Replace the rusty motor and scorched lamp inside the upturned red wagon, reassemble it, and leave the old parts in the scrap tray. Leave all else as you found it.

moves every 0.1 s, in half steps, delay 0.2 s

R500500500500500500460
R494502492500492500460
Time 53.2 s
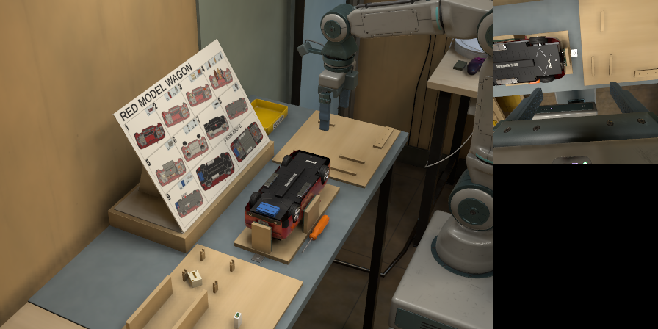C535 R549701584501600500548500588110e619624535

R484506477500482500460
R468514454500464500476
R452522431500446500500
R437526412500430500500
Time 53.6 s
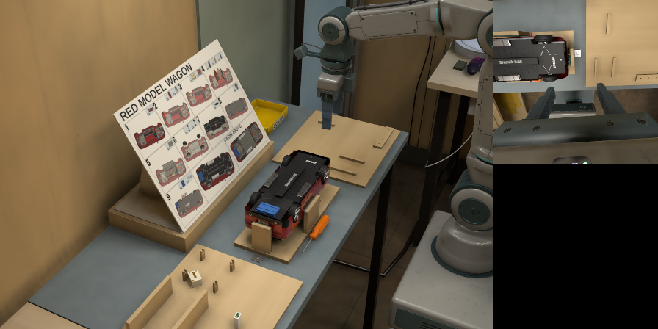C535 R545702579501600500535500594053e619624535

R427530397500418500500
R422532391500414500500
R421532389501412502500
R422532391501412502500
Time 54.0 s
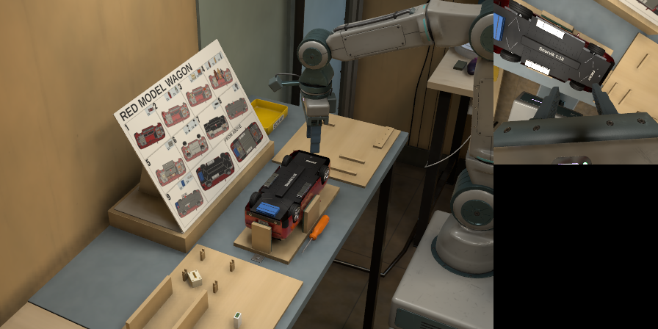C535 R531708558501600500479500598053e612625535

R423534390498412501500
R429530400498420501500
R439526415498432501500
R458524442500452500500
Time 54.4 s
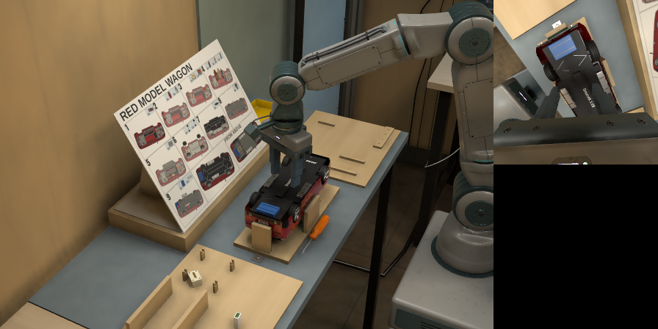C535 R515715536501600500425500566053e598628536

R476528468500474500500
R490522488500490503500
hold
R500502500500500500500
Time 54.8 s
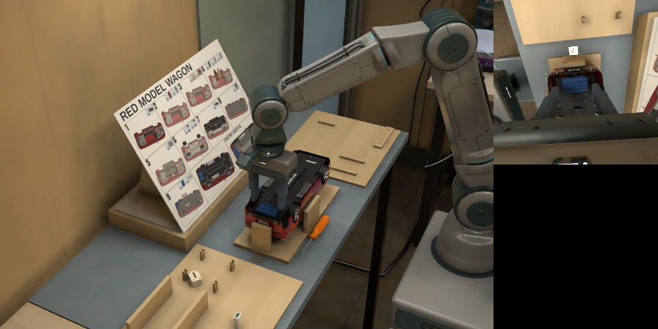C535 R509720527501600500412501547053e591630536

hold
R500500500
R502506499
R503516500
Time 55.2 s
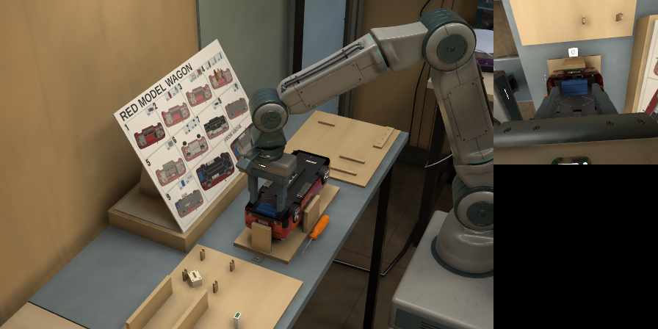C535 R508721527500600500412500547053e590630536

R503522500500502500500
R501520502
R500514500
hold
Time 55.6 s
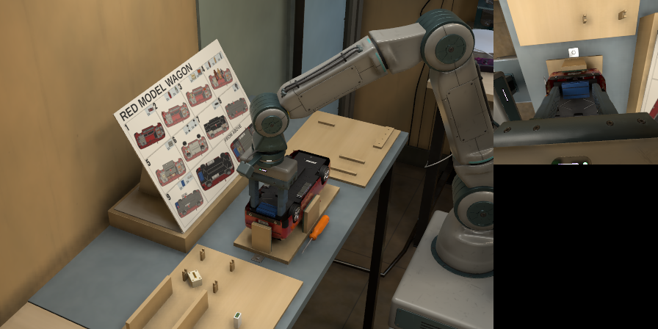C535 R509724527500600500412500547053e590630536

R500504500498500501460
R500504500498500501460
R498506501501500502460
R498506501500500500490
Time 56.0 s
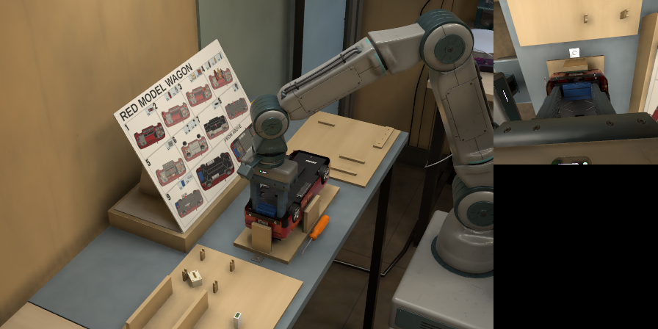C535 R509725527500600499412500547043e589630536

R500506500500500500490
R500506500500500500490
hold
R500504500494500505500
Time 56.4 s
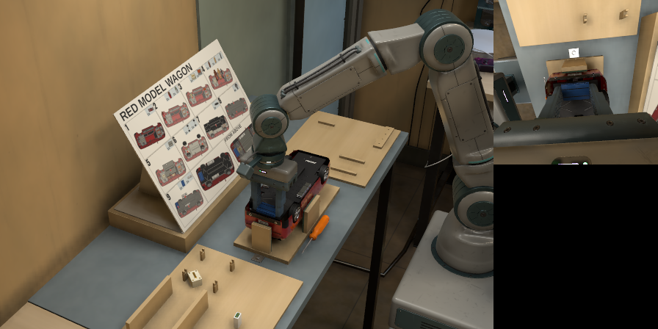C535 R509725527500600499412501548043e589631536

R500504500486500509500
R500504500483500511500
R501506502485500507500
R501506502491500505500
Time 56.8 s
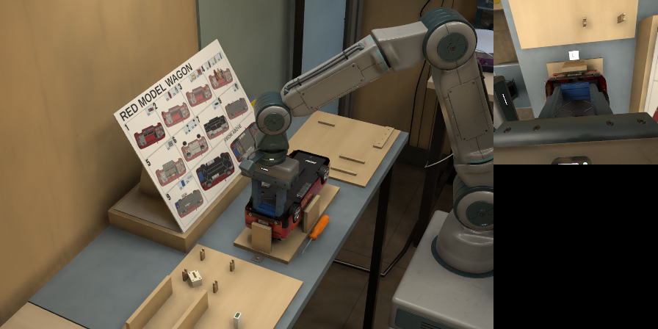C535 R509724527495600491412500547043e592630537

hold
hold
R501496502
R500484500
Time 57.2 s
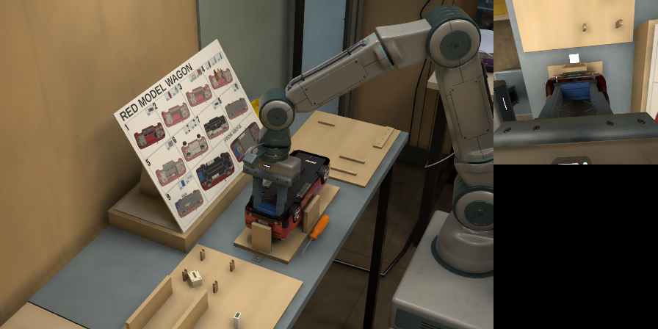C535 R509724527493599488412500547043e593629538

R499472496
R499466486502500499500
R494478464506500498500
R490496444509500495500
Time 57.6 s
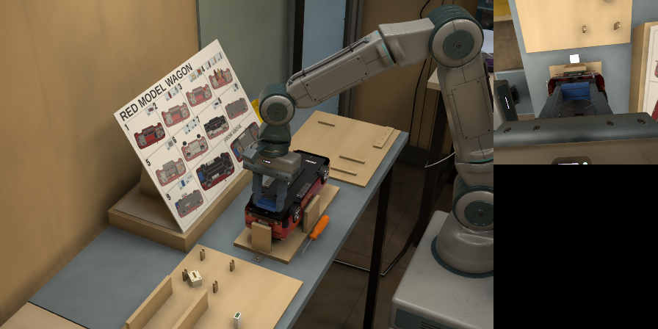C535 R509720526493599488412500548043e594629538

R486518426511498494500
R485538422511498494500
R489564429509500495500
R492582442507500497500
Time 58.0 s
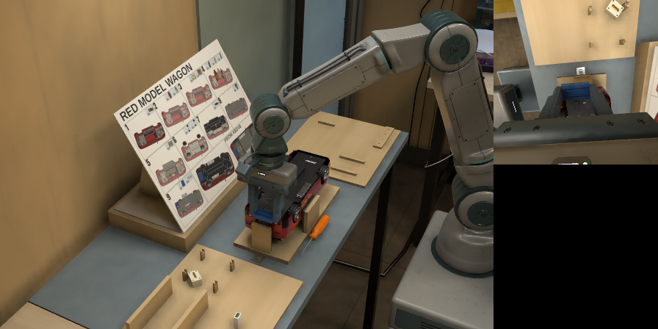C535 R506722512498600495412500547043e587631534

R494580461506500498500
R497568477
R500550490
R500536497500500500500
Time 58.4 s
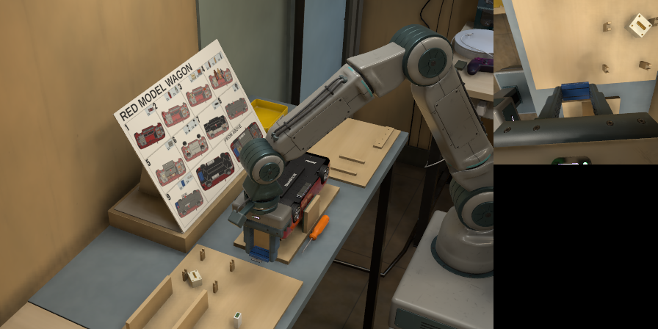C535 R505739503500600500412500547043e577636530

R499520498
hold
hold
hold
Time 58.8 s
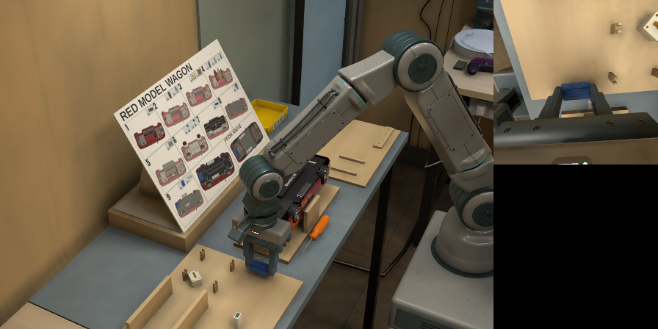C535 R505744502500600500412500547043e574638530

hold
R500508503
R500516503
R500518503
R500514500
hold
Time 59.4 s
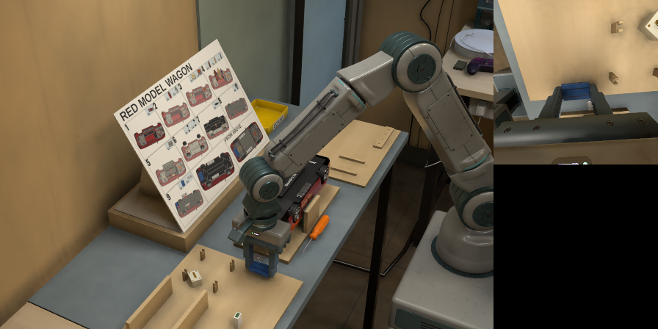C535 R505746502500600500412500547043e573638530

R500502500500500500512
hold
hold
hold
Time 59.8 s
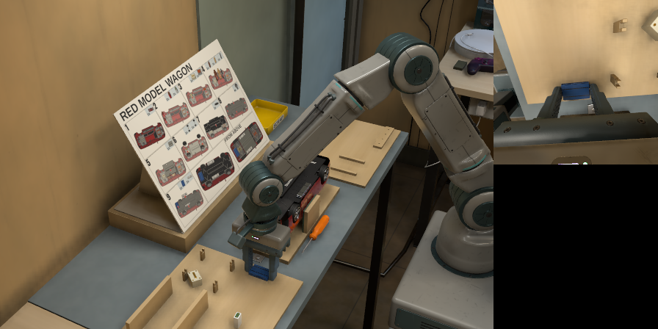C535 R505747502500600500412500547055e573639530

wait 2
R500482500
R501462502
R508434509500502500500
R514416520500502500469
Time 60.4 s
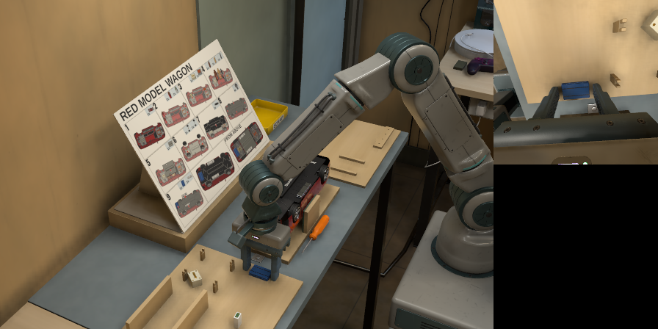C535 R505745502500600500412500547055e574637530

R524402540499500498500
R536404561499500496500
R550426583499500496500
R561454600499500496500
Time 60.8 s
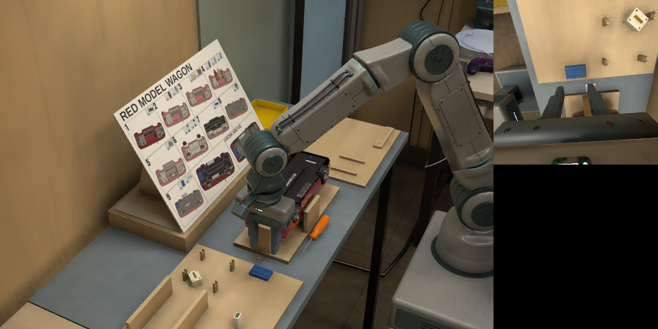C535 R508727508500600499412501548024e587631533

R565476609498500494500
R565488609498500494500
R557494593498500494500
R545498574
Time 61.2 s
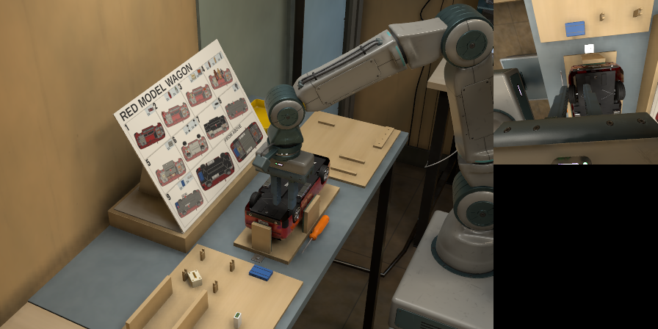C535 R521717529504600498412504548024e603626535

R528508547500500497500
R515518524
R505516509
hold
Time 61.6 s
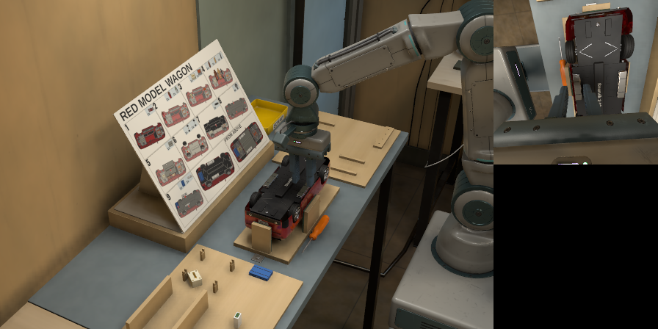C535 R529718543506600497412506547024e607626536

hold
hold
R498508501
R498518501499498498500
R498520501
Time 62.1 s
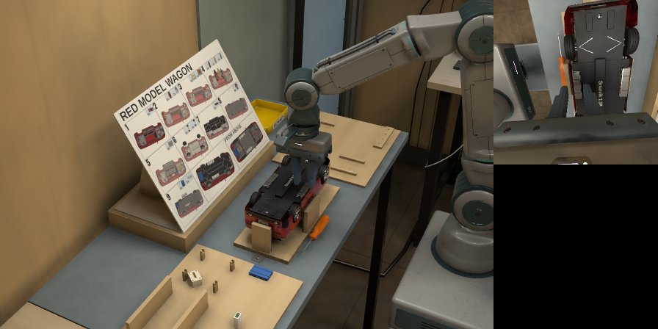C535 R529720544506600497412507547024e606626536

R498516501
R500514500
R500514500
hold
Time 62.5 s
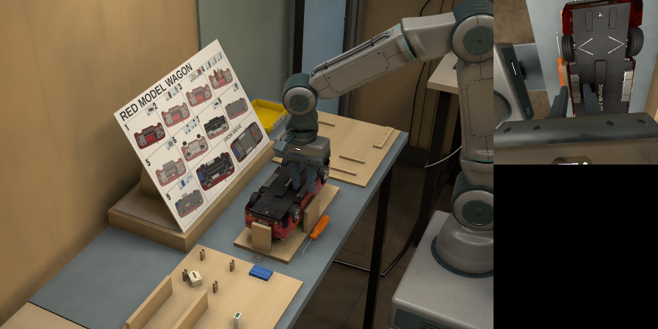C535 R529723544507600497412507547024e604626537

R500502500
R500502500500500500476
hold
hold
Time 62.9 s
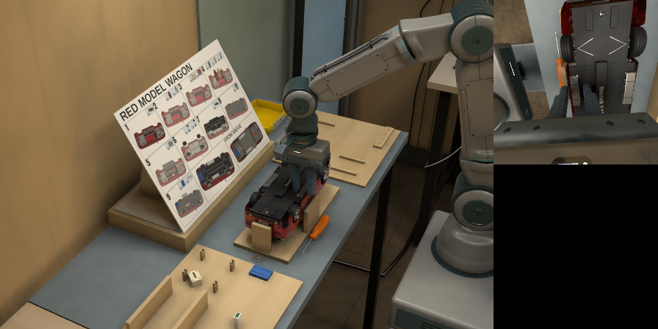C535 R529725544506600497412507547024e604626537

R500502500
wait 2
R500502500499500498500
R500500500493500488500
R500498500488500479500
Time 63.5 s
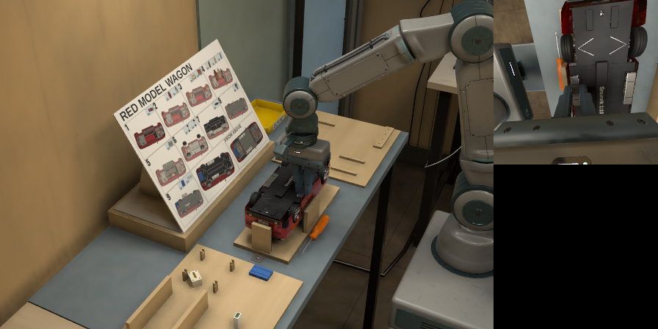C535 R529725544507600497412507547012e604626537

R498500501491500482500
hold
hold
hold
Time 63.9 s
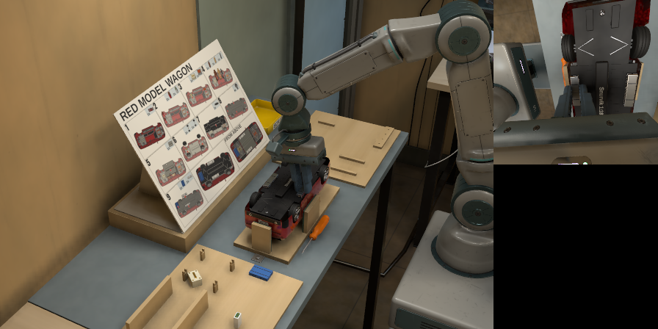C535 R529724544517598491413519546012e598628539

R500492500
R500480500
R499472496
R496472485501500502500
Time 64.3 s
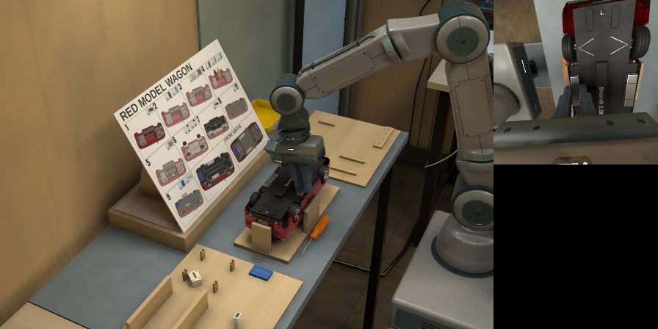C535 R529723544517598491413519546012e598628539

R488482463503500503500
R481494441502500506500
R473500416505500509500
R468500394504500512500
